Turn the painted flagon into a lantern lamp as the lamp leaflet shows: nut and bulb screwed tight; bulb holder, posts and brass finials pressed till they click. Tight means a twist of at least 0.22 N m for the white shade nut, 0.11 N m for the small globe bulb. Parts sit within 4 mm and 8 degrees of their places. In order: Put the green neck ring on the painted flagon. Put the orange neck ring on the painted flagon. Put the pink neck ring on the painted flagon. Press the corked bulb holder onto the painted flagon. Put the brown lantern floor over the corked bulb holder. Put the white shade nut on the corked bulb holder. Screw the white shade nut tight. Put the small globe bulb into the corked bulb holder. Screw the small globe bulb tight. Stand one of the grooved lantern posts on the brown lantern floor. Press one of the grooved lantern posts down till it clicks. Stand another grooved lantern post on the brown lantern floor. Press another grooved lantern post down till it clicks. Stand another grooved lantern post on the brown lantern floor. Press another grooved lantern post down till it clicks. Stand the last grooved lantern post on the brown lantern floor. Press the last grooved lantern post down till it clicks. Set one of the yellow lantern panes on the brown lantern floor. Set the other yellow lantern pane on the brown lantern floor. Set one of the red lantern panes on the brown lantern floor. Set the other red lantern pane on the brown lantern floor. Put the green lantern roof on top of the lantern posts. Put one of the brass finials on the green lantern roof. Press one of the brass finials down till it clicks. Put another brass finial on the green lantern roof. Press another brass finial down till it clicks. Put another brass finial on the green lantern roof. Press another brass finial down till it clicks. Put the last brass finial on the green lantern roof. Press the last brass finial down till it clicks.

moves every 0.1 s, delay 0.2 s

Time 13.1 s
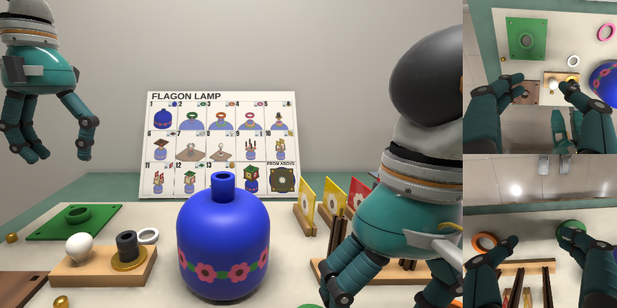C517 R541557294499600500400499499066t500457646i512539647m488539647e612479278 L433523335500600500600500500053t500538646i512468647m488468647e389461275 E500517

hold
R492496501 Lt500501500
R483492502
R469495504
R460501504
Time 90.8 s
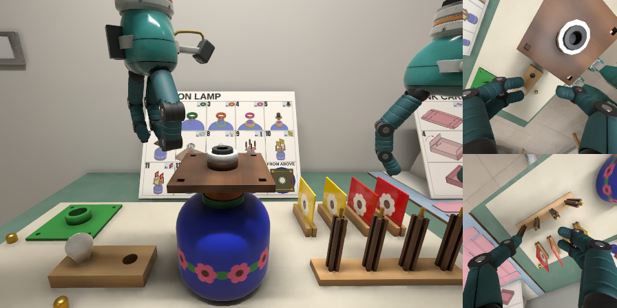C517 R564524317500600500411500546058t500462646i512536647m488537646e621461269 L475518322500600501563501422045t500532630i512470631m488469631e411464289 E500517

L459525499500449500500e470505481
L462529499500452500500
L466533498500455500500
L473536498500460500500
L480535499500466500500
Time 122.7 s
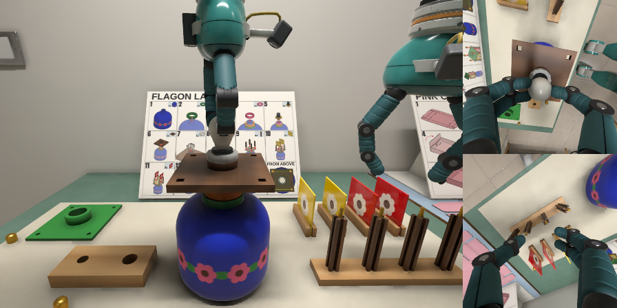C517 R554525317497600500411497545041t500470646i512529647m488529647e616463274 L498513323500600500513500401025t500523630i512481631m488481631e429465295 E500517

R484508501t500501500i500499500m500499500 L500491500t500511501i500489500m500489500
R494502500t500505499i500496499m500496499 L498485501t500508501m500490500
Rt500501501i500498501m500498501 L488487505t500505501
R500500500t500502500i500498500m500498500 L477495509t500501500
Rt500506498i500495499m500495499 L462508515500498500500
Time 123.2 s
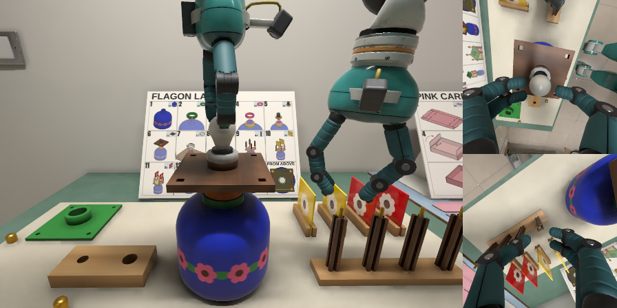C517 R540532318492600499411493546029t500477645i512523646m488523646e609469280 L497510323500600500513500401044t500533630i512471631m488472631e429463295 E500517

Rt500499500i500499500m500499500 L451519519500494500500
Ri500501500 L446526521500485500500
Ri500502501 L446529521500476500500
L447531521500469500500
L447532520500465501500
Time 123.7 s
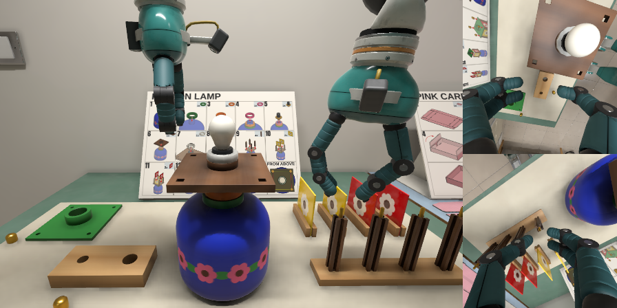C517 R540532318492600499411493545023t500479645i512520646m488520646e609469280 L476515331500600500524500403048t500534630i512468631m488468631e414466291 E500517

L448533520500462501500
L449535520500460500500
L449537520500460500500
L450537519500462500500
L453538518501465501500
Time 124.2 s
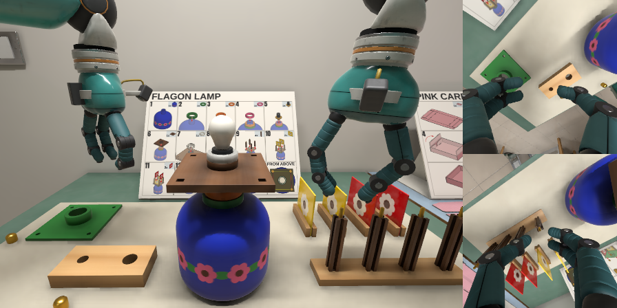C517 R540531318492600499411493545026t500478645i512521647m488520646e609469280 L448533342500600500579500439048t500534630i512468631m488468631e401474285 E500517

L458539517501469501500
L470535512500478500500
L481527507500486500500
L492514503501493501500
hold
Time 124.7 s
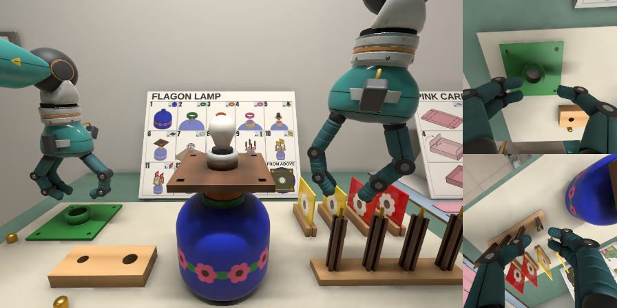C517 R540532318492600499411493545026t500478645i512521647m488520646e609469280 L424553351501600499600499495048t500534630i512468631m488468631e399483282 E500517

hold
hold
R500515500500499500500e500504500
R500529500
R500529500
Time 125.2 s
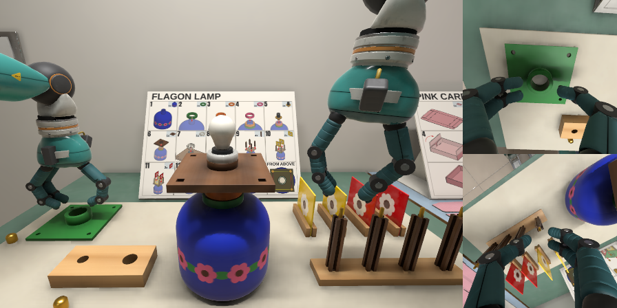C517 R540531318492600499411493545026t500478645i512521647m488520646e609469280 L422557352500600500600500501048t500534630i512468631m488468631e400485282 E500517

R500521500501500500500
R500511500
R500503500 L500500500
hold
hold
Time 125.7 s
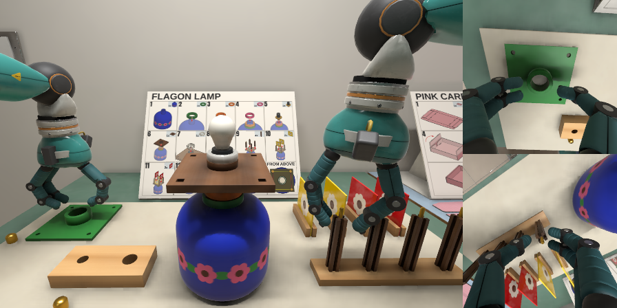C517 R540543318492600500411493544026t500478645i512521647m488520646e608474281 L422557352500600500600500501048t500534630i512468631m488468631e400485282 E500517

R500499500t500503500i500495500m500496500
Rt500504500i500494500m500495500
R500500500t500504500
R500501500t500504500i500494500m500495500
Rt500504500i500494500m500495500
R500501500t500504500i500494500m500495500
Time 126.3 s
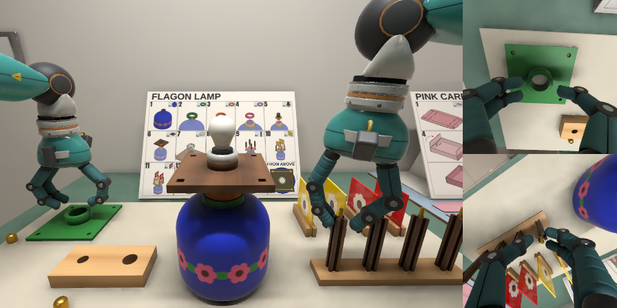C517 R540543318492600500411493544018t500481645i512516647m488516646e608474281 L422557352500600500600500501048t500534630i512468631m488468631e400485282 E500517

Rt500504500i500494499m500495500
Rt500504500i500497499m500495500
Rt500499500i500499499m500495500
Rm500495500
Rt500501499i500498499m500500499
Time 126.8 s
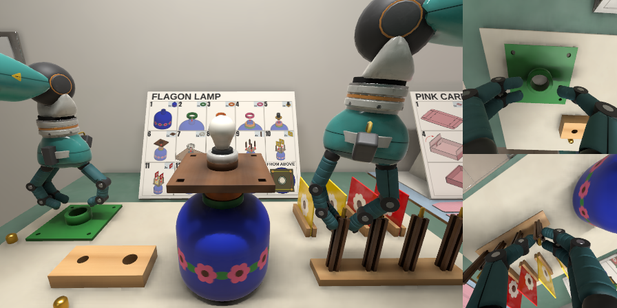C517 R540543318492600500411493545008t500485646i512511647m488509647e608474281 L422557352500600500600500501048t500534630i512468631m488468631e400485282 E500517

Rt500507498i500495499m500498499
Rt500512496i500492497m500495497
Rt500513495i500490496m500493497
R500498500t500510496
R500491500t500508497i500488496m500497499
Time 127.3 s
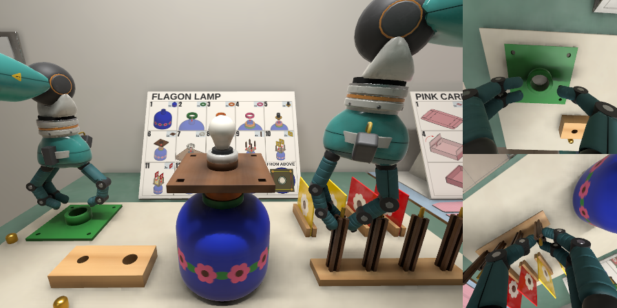C517 R540543318492600500411493545003t500488645i512511647m488504645e608474281 L422557352500600500600500501048t500534630i512468631m488468631e400485282 E500517

R500481500t500507498i500489496
R498468501m500501500
R496456501t500506497i500488495
R491447503499499500500t500506497e493473504
R485442504i500489495e486471508
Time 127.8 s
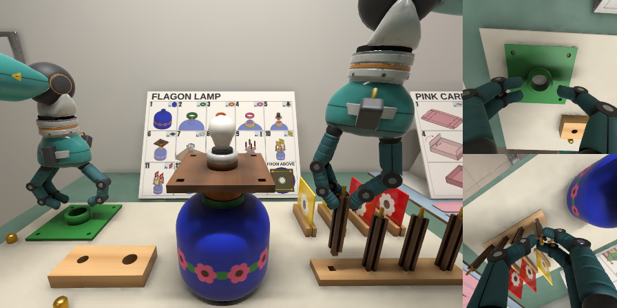C517 R539533318492600500411493545001t500489645i512512647m488501644e609471281 L422557352500600500600500501048t500534630i512468631m488468631e400485282 E500517

R479442506500499500500i500489496e480473510
R475444508500499500500e475475512
R471446510500499500500e468474513
R467451510 L500501500
R461453512500499500500
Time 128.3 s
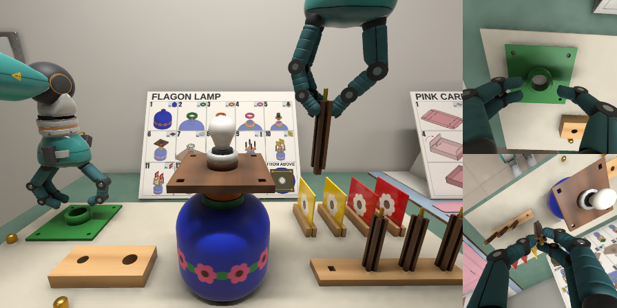C517 R529502322492600500410493543001t500488645i512512647m488502643e600456285 L422557352500600500600500501048t500534630i512468631m488468631e400485282 E500517

R457459513500498500500
R451467515
R449478516
R452496515501499500500
R458513514
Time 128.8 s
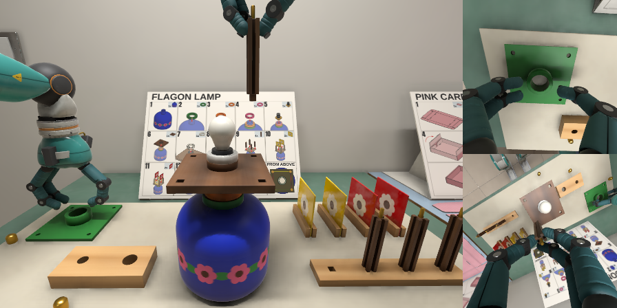C517 R506481329492600499409493541001t500488645i512512647m488502643e575445291 L422557352500600500600500501048t500534630i512468631m488468631e400485282 E500517

R470533511501499500500e471512504
R480545507
R490542504
R495530502t500505498i500489495
R499515500
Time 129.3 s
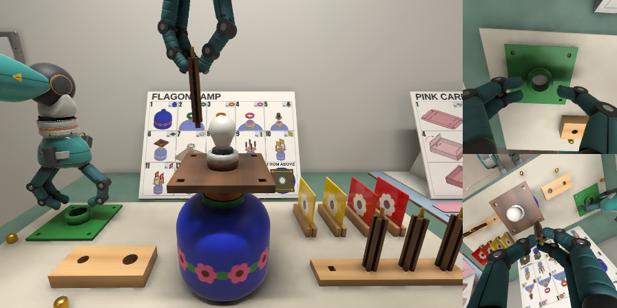C517 R489494334492600499408493539001t500488645i512512647m488502643e554449294 L422557352500600500600500501048t500534630i512468631m488468631e400485282 E500517

R500506500
hold
R500500500
hold
hold
hold
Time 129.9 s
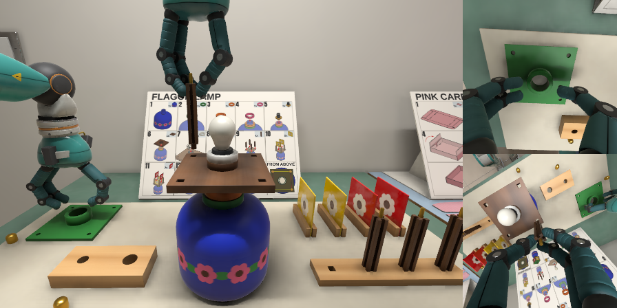C517 R488500335492600500408493539002t500488645i512511647m488502643e555453295 L422557352500600500600500501048t500534630i512468631m488468631e400485282 E500517

R500501499500503500500
R499502499500505500500
R499504500500504500500
R500505500500503500500
R500507500
R500508500
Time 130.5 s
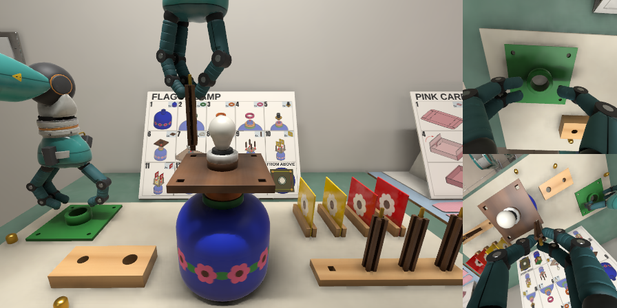C517 R488501334492600500410493544002t500488645i512511647m488502643e555454295 L422557352500600500600500501048t500534630i512468631m488468631e400485282 E500517

R500508500
R500506500
hold
hold
hold
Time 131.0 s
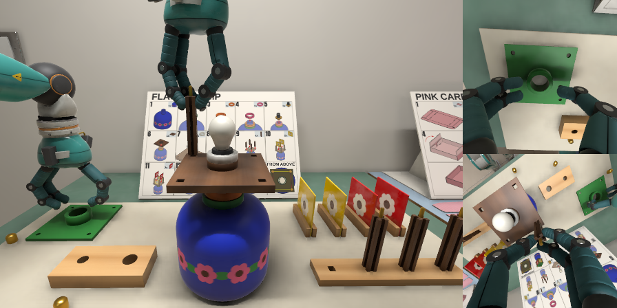C517 R488505334492600500411493545002t500488645i512511647m488502643e555456295 L422557352500600500600500501048t500534630i512468631m488468631e400485282 E500517

Rt500503499i500495498
R500499500t500501500i500499500
Rt500498500i500501500m500502500
R500499500t500497500i500502500m500503500
R500496500t500496499i500503499m500505500
R500492500500499500500t500497500
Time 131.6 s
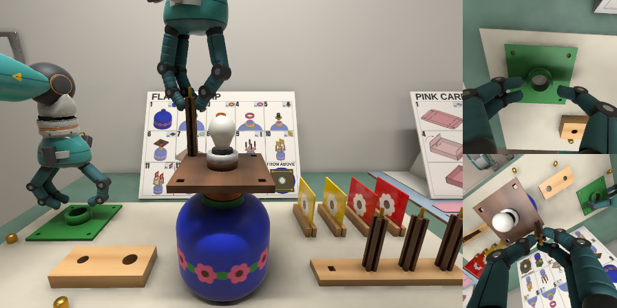C517 R488505334492600500411493545003t500487645i512512647m488502643e555456295 L422557352500600500600500501048t500534630i512468631m488468631e400485282 E500517

R500489499500491498500t500499500i500503500m500507501
R501489498500481496500i500502500m500508502
R500492497501472495500m500508502e491492498
R500497497501468495500m500506502e492493498
R501499498501478496500
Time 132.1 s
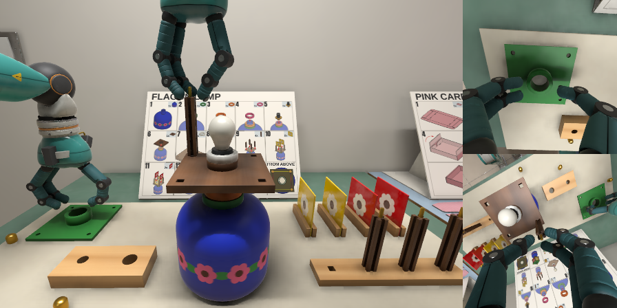C517 R488500334495600499406495532012t500483645i512516647m488510644e553454295 L422557352500600500600500501048t500534630i512468631m488468631e400485282 E500517

Rm500502501
hold
hold
R500501500500499500500t500504501i500495500m500496501
R499501500500498500500m500496500
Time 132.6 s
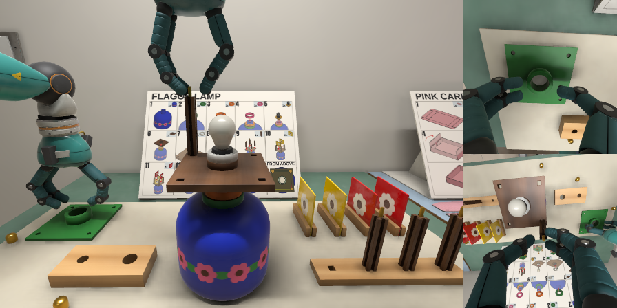C517 R488499333500600500400500502015t500483645i512516647m488515646e551451294 L422557352500600500600500501048t500534630i512468631m488468631e400485282 E500517

R500501500t500504500i500495500m500495500
R500501500t500506500i500495500m500494500
Rt500506500i500495500m500495500
R500502500i500495500m500495500
R500504500t500501500i500494500m500499500
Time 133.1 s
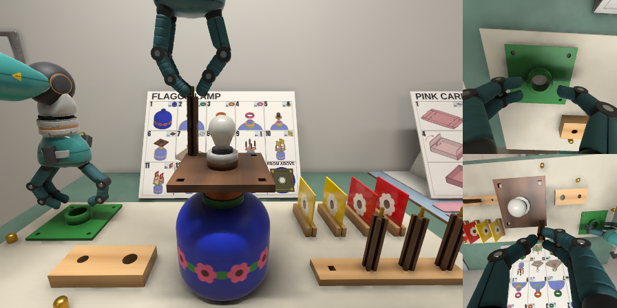C517 R488500333500600500400500500004t500489646i512510647m488510647e551452294 L422557352500600500600500501048t500534630i512468631m488468631e400485282 E500517

R500507500t500507496i500495497m500493497
R501511500t500514492i500491495m500488494
R501513500t500519489i500489493m500484493
hold
R502511500
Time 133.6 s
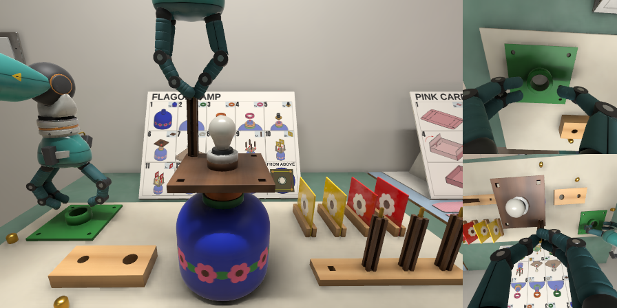C517 R488501333499600501400499500000t500492645i512502644m488510646e552452294 L422557352500600500600500501048t500534630i512468631m488468631e400485283 E500517

Rt500517491i500494497
hold
R503508500t500513494i500496498m500487496
R503495500t500504498i500499499m500496499
R504481499t500499500i500501500m500501500
R510476498t500497500i500502500m500501499
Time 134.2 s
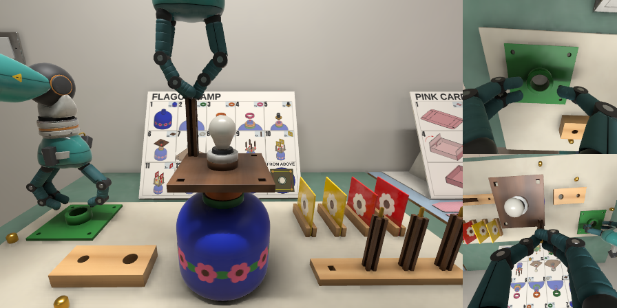C517 R488501333499600501400499500000t500493644i512500643m488511646e552453295 L422557352500600500600500501048t500534630i512468631m488468631e400485283 E500517

R519482495500502500500t500491501i500509501m500507500
R536499491499505500500t500487501i500516502m500512500
R551510489499508501500t500488501i500516503m500509501e558505499
R558518488498510502500i500512502e565508495
R560523487498512502500t500496500
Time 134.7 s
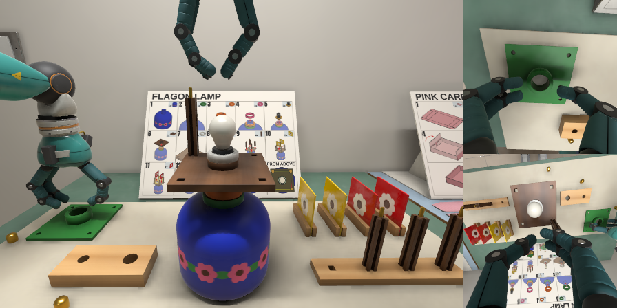C517 R500495330499600500400499505013t500484645i512511645m488517646e561450294 L422557352500600500600500501048t500534630i512468631m488468631e400485282 E500517

R560529486498513501500m500501500
R558529487499513501500
R556533487498513502500
R554536488498512502500i500501500e549514473
R551540489499511501500e543513472
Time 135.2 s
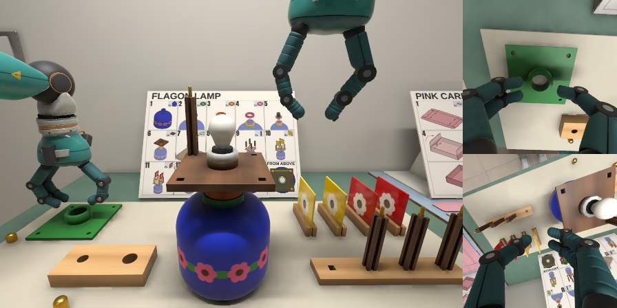C517 R531508323496600499404496528025t500478645i512520646m488521647e595456288 L422556352500600500600500501048t500534630i512468631m488468631e399485282 E500517

R544542490499510501500e535514474
R530538493499507501500e522514482
R517529497500504501500
R506517499500502500500
hold
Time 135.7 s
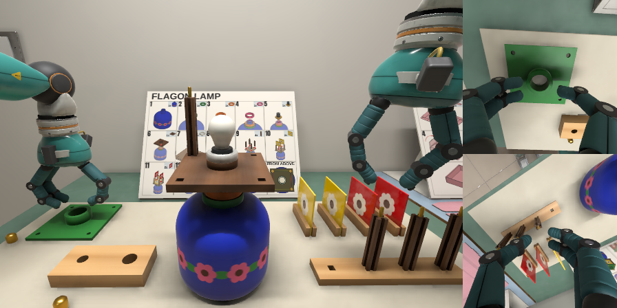C517 R553529318493600498410494544026t500478645i512521646m488521647e616464274 L422556352500600500600500501048t500534630i512468631m488468631e399485282 E500517

hold
R500500500
hold
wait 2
R499514501501500501500
R498528502
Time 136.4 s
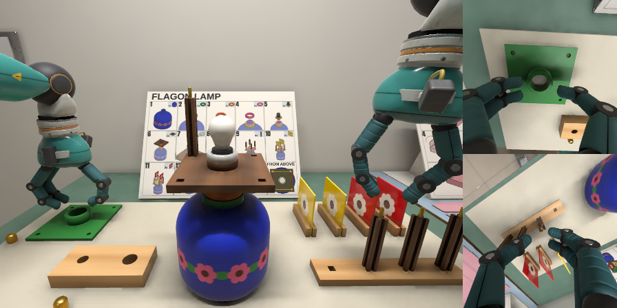C517 R554532318493600498411495545026t500478645i512521646m488521647e617466273 L422557352500600500600500501048t500534630i512468631m488468631e400485282 E500517

R498529500501499500500
R499521500
R500511500
hold
R500500500
